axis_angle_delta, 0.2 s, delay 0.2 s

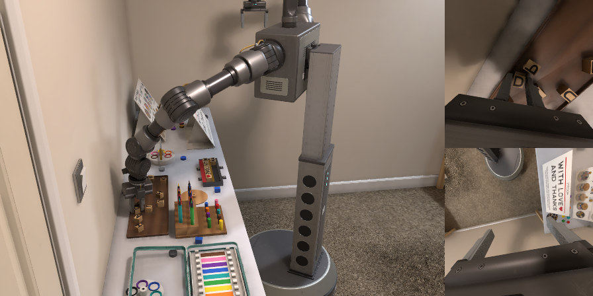R 343 -352 1389, 0 0 -100, 84 54 0, 110. L 451 616 806, 15 0 -99, -56 -82 -8, 28. Base. Camera -449 1698 1706, 39 -82 -42, -90 -43 -1

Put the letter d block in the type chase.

right position: 0.0 0.0 0.0
left position: 0.1 0.0 0.1; rotation: -0.22 -0.92 -0.31 0.1; gripper: 0.0
base: 0.0 0.0 0.0
